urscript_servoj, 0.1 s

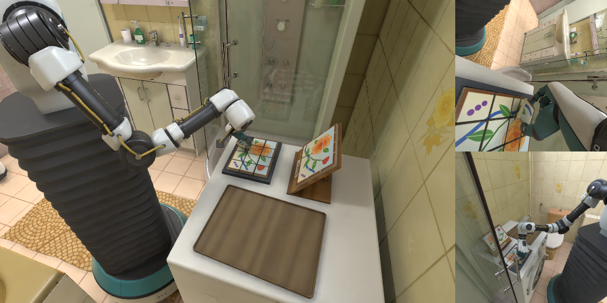R joints 16 18 93 52 -87 -106, 506 -248 65, 51 -3 -86, -16 98 -14, 28, tips 15 17 124, 15 75 125, 6 45 62, -10 42 56, -22 42 51. Torso joints 445. Base. Camera 108 -892 674, 34 67 -66, 88 -48 -4
servoj([0.2817, 0.3096, 1.6269, 0.9015, -1.5153, -1.8420])
rq_move(181)
set_thumb([0.015, 0.017, 0.124])
set_index([0.015, 0.075, 0.125])
set_middle([0.006, 0.045, 0.062])
set_ring([-0.010, 0.042, 0.056])
set_little([-0.022, 0.042, 0.051])
set_torso([0.445])
set_base([0.000, 0.000, 0.0000])

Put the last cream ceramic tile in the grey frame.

servoj([0.4641, 0.2372, 1.3748, 0.8970, -1.6897, -2.1808])
rq_move(222)
set_thumb([0.015, 0.032, 0.122])
set_index([0.016, 0.061, 0.123])
set_middle([0.006, 0.045, 0.063])
set_little([-0.021, 0.042, 0.051])
